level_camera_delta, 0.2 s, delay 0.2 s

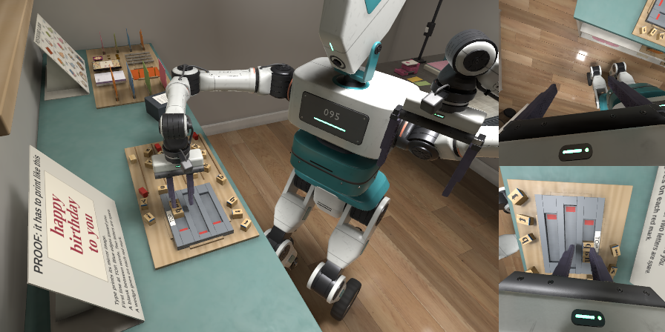R -164 709 696, 0 100 -1, -95 -1 -31, 38. L 366 444 538, 0 100 0, -77 0 64, 128. Base. Camera 779, 3 63 77, 100 -5 0

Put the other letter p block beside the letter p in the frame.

R564494595501572499503 L500500500 B500500500
